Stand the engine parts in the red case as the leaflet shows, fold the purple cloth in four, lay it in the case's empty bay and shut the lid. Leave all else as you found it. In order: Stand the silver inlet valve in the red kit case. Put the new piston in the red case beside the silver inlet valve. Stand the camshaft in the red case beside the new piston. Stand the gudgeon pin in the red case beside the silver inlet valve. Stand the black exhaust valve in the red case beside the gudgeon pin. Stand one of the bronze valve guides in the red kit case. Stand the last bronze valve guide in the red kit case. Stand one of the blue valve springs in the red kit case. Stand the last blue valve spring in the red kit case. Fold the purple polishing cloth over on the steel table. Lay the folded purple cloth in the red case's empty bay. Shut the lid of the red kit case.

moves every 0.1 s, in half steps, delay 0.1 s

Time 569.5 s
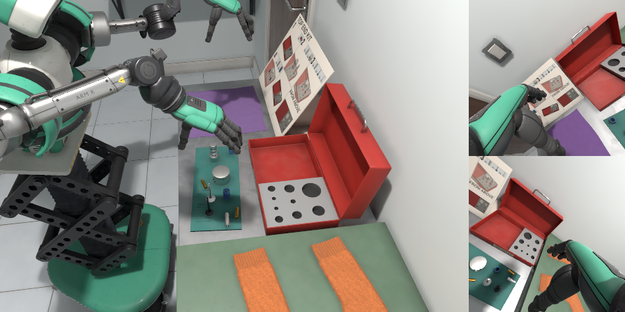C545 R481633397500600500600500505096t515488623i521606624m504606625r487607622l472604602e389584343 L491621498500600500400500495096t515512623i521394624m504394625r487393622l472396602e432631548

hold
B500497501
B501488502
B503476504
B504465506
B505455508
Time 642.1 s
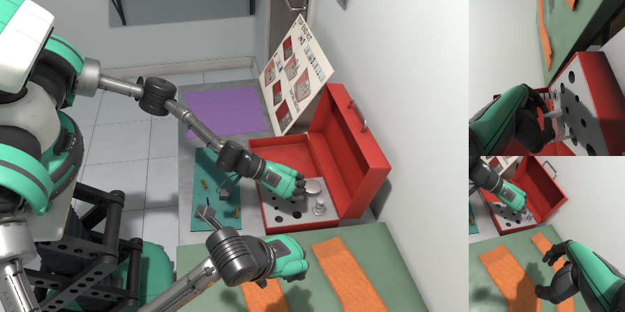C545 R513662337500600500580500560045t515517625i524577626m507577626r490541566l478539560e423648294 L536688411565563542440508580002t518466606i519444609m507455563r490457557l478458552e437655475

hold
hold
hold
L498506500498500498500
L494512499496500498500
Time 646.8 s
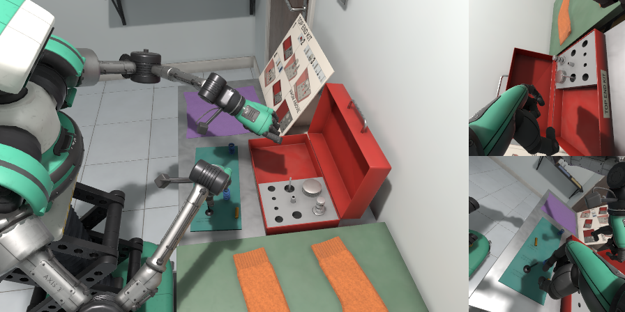C545 R476684404500600500494500600004t515532623i516559624m506544574r490540565l479539559e433666318 L516672449538586533424509565029t516483607i516423608m507456574r490460565l479460559e422648509

R495500505502498500500t499496502i498506502 L458472600477484521500
R498498498502500500500i499503501 L458472600477484521500
R500500498 L458474602477484523500
Rt500499500i500502500 L459474604477484523500
L460474602477484521500e445464536
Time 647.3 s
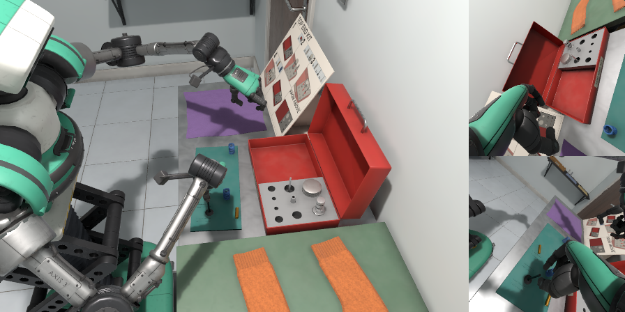C545 R474685408501600501488499599008t515530625i515563626m506544574r490541566l479539560e434667320 L504665475517597517414506551029t516483607i516423608m507456574r490460565l479460559e407642523

L460474600477484521500
L469478577482488516500
L486492537491494509500
L497498508
hold
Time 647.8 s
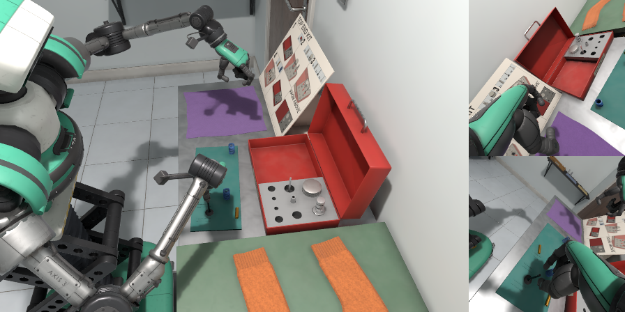C545 R474686408501600501488499599009t515530625i515564625m506544574r490541566l479539560e434667320 L494660496501600501409501540029t516483607i516423608m507456574r490460565l479460559e396635530

hold
L500500500
R500500500
R500514500
R500528500
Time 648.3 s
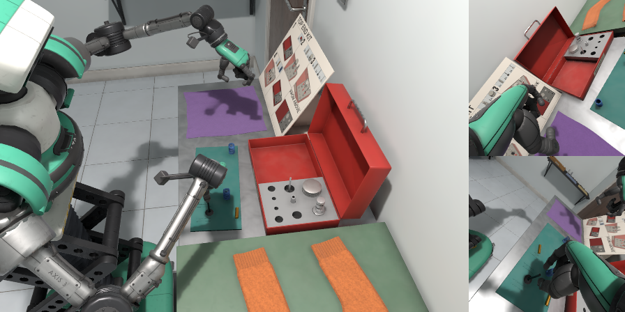C545 R474686408500600501488499599009t515530625i515564625m506544574r490541566l479539560e434667320 L495660496501600501409500540029t516483607i516423608m507456574r490460565l479460559e396635530

R500532500
R500524500
R500512500
R500504500
hold
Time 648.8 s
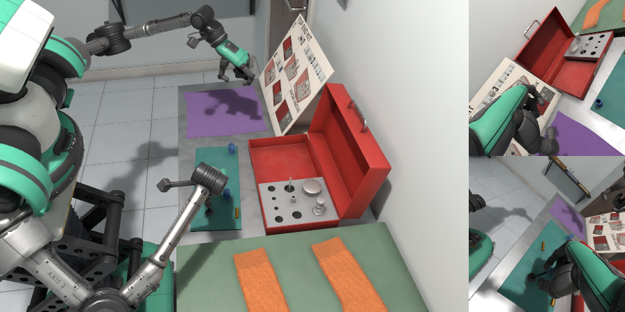C545 R474692408500600501488499599009t515530625i515564625m506544574r490541566l479539560e432668320 L495660496501600501409500540029t516483607i516423608m507456574r490460565l479460559e396635529

hold
Rt500504500i500497500
Rt500506500i500495500
Ri500495500
Rt500505500i501494500
R500500500500500502500t500505500i501495500
